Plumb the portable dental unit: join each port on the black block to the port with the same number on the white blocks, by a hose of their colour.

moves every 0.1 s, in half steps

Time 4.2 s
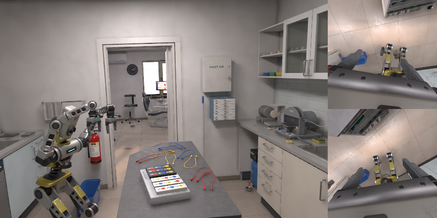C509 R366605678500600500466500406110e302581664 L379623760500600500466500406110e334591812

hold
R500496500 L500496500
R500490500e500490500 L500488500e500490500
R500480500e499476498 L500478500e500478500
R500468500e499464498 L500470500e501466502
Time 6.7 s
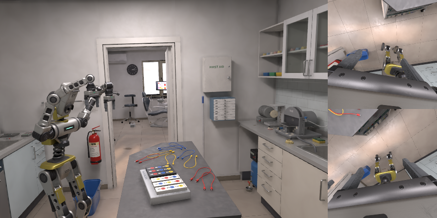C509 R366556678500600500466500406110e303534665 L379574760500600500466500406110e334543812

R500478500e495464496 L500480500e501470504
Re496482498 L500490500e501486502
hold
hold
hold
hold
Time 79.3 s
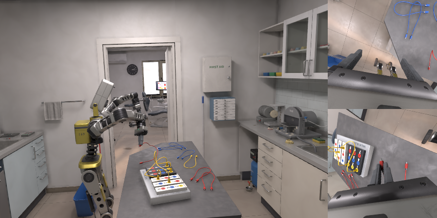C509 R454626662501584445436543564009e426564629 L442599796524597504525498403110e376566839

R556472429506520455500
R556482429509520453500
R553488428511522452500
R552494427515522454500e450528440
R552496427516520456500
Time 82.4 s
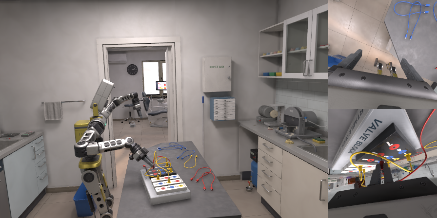C509 R478643603572565474534500594009e371608592 L442599796524597504525498403110e376566839

R500514500e502490499
R500512500e502490499
R499512498501500502500e504490499
R497514499
R498516501501502504500
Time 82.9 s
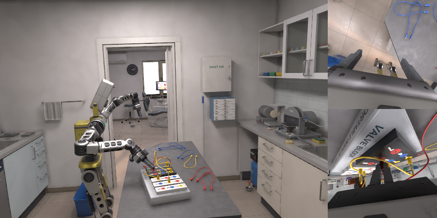C509 R478646603572564474534500594009e371605592 L442599796524597504525498403110e376566839

R498516501
hold
hold
R497524499503500505500
R497536499504500507500
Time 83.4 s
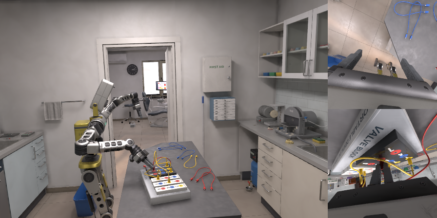C509 R478646603572565473535500594009e372605592 L442599796524597504525498403110e376566839

R496542501504500509500
R496548501e508484497
R496552501503500508500e506488498
R496556501504500507500
R497548499508500516500
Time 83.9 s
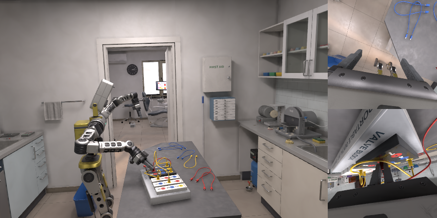C509 R478648603574561472535501594009e372604592 L441599796524597504525498403110e376566839

R497548499512500528500
R496546501507500522500
R496546501504500509500
R494546502503498508500
hold
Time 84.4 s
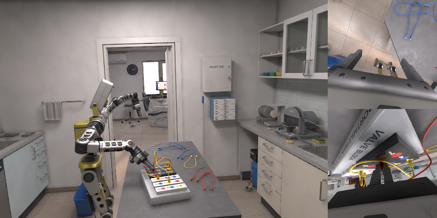C509 R478648603572564473535500594009e373603592 L441599796524597504525498403110e376566839

hold
R496532501504500509500
R497518499503502505500
R498506501502502503500
R498496501500500500500
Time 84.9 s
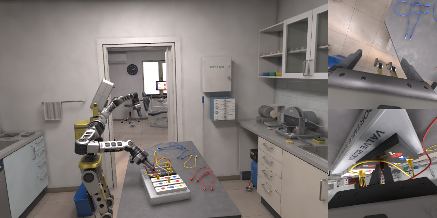C509 R478648603572564473534500594010e372604592 L442599796524597504525498403110e376566839

R498494501
hold
R498492501
hold
R498492501499500498512
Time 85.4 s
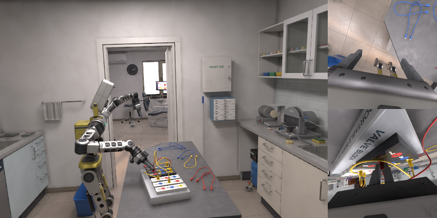C509 R478648603572564474534500594016e372603592 L442599796524597504525498403110e376566839

hold
R496496501
R486486505
R471466510501500502500
R461436517498498504500
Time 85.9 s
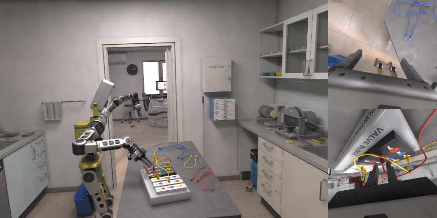C509 R474641605572565474534501594023e368604592 L442599796524597504525498403110e376566839

R458416521494492509500e478514503
R481426522487474521500
R508446523479458533503
R520464525477448537500
R519474528477444537500
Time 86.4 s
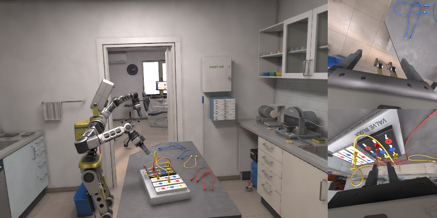C509 R472625611561578485498520598026e373602592 L442599796524597504525498403110e376566839

R511482531481442537500
R503488537486438536500
R495492539490436536500
R490494543495436535500
R486496543501436533500
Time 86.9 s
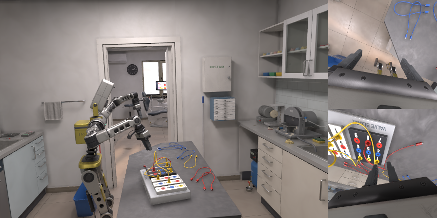C509 R472622622534594506437518575026e388595594 L442599796524597504525498403110e376566839

R484498544505434533500
R482500546510434529500
R480502545513434527503e541478518
R480504545518434524500
R480506545523436520500
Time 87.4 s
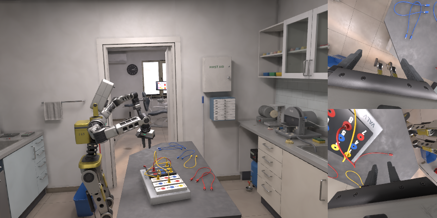C509 R466622635497596529403490523029e401589598 L442599796524597504525498403110e376566839

R481514547527438518500
R481520547529438514500
R482530546531440510500
R484540544532442508500
R486556543531448503500
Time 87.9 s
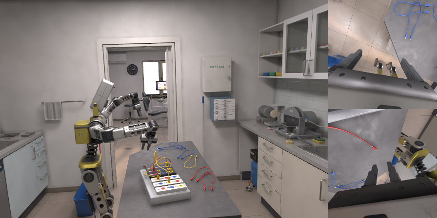C509 R462629646468585543407481467029e411590603 L442599796524597504525498403110e376566839

R489570541532454500503
R494580538529460497500e531522520
R496586534527466497500
R496580527522472497500
R496570519518480498500
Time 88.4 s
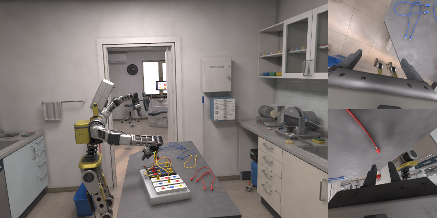C509 R460652657451572549427497432032e419598609 L442599796524597504525498403110e376566839

R498554511511488498500
R499538506
R501520502502498499500
R500506500
hold
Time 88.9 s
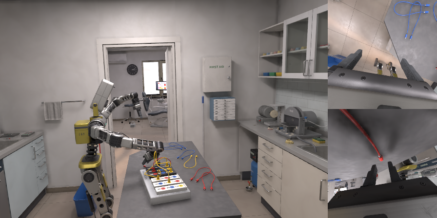C509 R460660658449570550430500429032e421602611 L442599796524597504525498403110e376566839

hold
R500510500499502498500
R500522500
R500526500
R500524500
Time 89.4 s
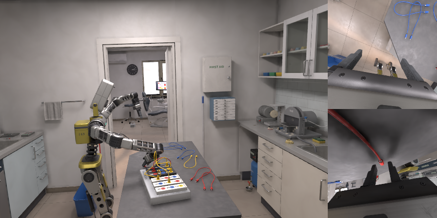C509 R460664658450571550429500429032e421603611 L442599796524597504525498403110e376566839

R500520500
R500512500
R500506500
hold
hold
R500502500500502500468
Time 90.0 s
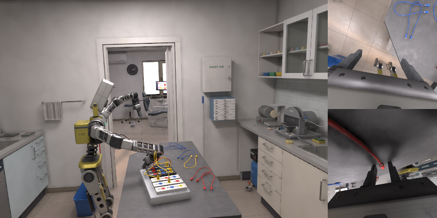C509 R460666658450571550429500429032e421604612 L442599796524597504525498403110e376566839

hold
R500502500500500500500
hold
hold
hold
R500480500
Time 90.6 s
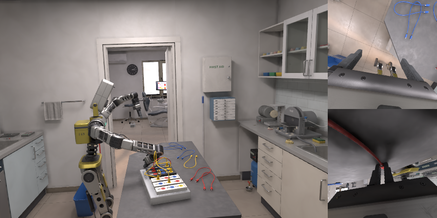C509 R460666658450571550429500430011e421604612 L442599796524597504525498403110e376566839

R501454497
R504426485496500498500e488466486
R509408470494500494500e484458484
R515406451489500491500
R520412433484500487500
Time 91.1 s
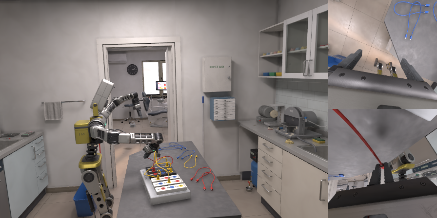C509 R462644650455577545429499430011e418596608 L442599796524597504525498403110e376566839

R522418425480500485500
R524424421479500483500
R526438413475500481500
R527450407473500477500
R528462406468502474500
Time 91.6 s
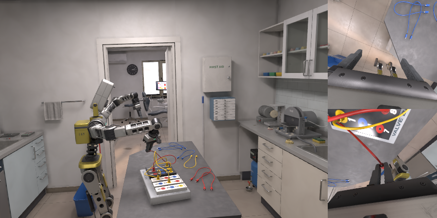C509 R469626626472592526428497431011e414588606 L442599796524597504525498403110e376566839

R529472403465502470500
R531482402464500469500e477484487
R531490402463500467500
R529496403462500465500
R529500403462500465500
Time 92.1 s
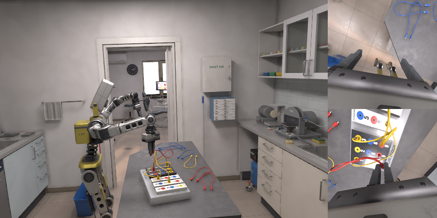C509 R477622599502600492426496433011e407586602 L442599796524597504525498403110e376566839

R530502405462502465500
R532504404462502465500
R529508401466500467500
R530512398470500470500
R531518395471502471500
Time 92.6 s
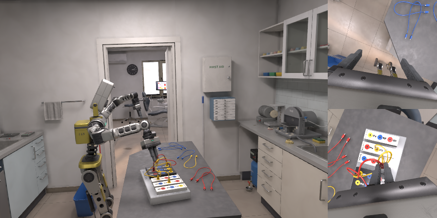C509 R485624571531587461424498435011e399591597 L442599796524597504525498403110e376566839

R531524395475502473500
R531534399478500478500
R527544404482500481500
R522552425487502485500
R516556446491502490500
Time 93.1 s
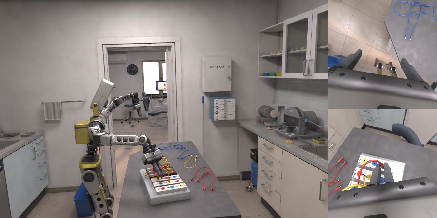C509 R492635546544572447423500436011e399594597 L442599796524597504525498403110e376566839

R510548472494500494500
R505538489
R501520497
hold
hold
hold
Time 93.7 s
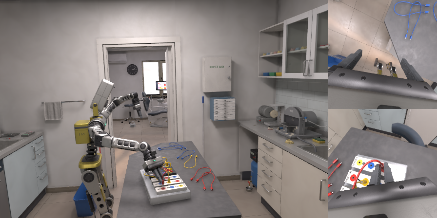C509 R493642544546571446424500435011e400596598 L442599796524597504525498403110e376566839

R500510500
R500518500
R500518500
R500514500
R500512500
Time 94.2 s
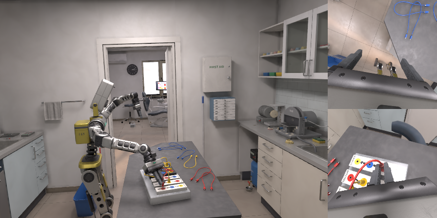C509 R493645544545571446424500436011e401596598 L442599796524597504525498403110e376566839

R500512500501500502500
R498514501
R498516501504500502500
R498516501
hold
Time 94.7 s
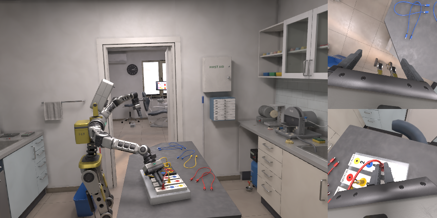C509 R493646544546571447424501435011e401597598 L442599796524597504525498403110e376566839

hold
R498524501503500505500e509496503 Le502500499
R498534501
R497542502504500507500
R497548502
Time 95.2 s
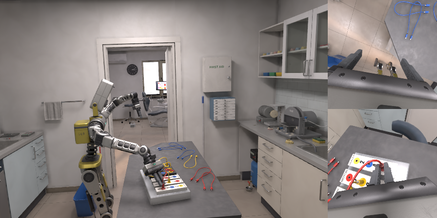C509 R493647544547570446424501436011e402596598 L441599797524597504525497403110e376566839

R497552502504500507500
R497556502504500507500
R497554499512500514500
R499548498519500521500
R500548500516500516500
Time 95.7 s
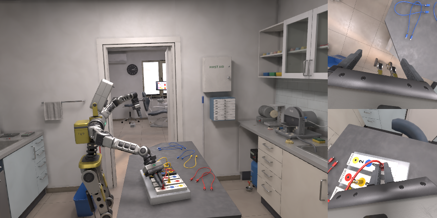C509 R493648544545572447423501436011e404596599 L441599797524597504525497403110e376566839

R498548501504500507500
R497546502
hold
hold
hold
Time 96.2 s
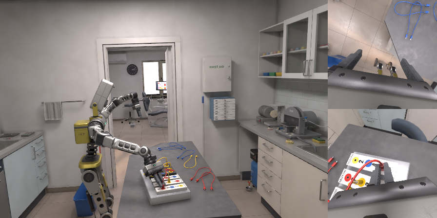C509 R493648544546571446423501436011e403596599 L441599797524597504525497403110e376566839

R498532501506500506500
R498518501502500503500
R500506500501498502500
R500494500500500500500
R500492500
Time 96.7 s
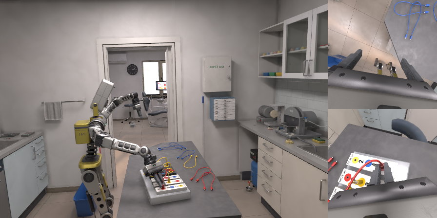C509 R493648544545571446423500436011e401596598 L442599796524597504525498403110e376566839

R500492500499500498500
hold
hold
R500492500499500498512 L502500482500498500460
R498490501 L505498465500498500460
R489482512 L504498473500500500460
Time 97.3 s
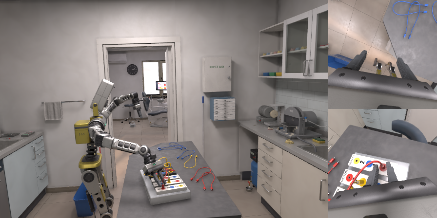C509 R493646544546570446423501436023e401596598 L443598792524597504526498403071e379564837

R481466522 L502500492500500500460
R471434536
R469410550
R471408568504500502500 L500500500
R476416586507500503500
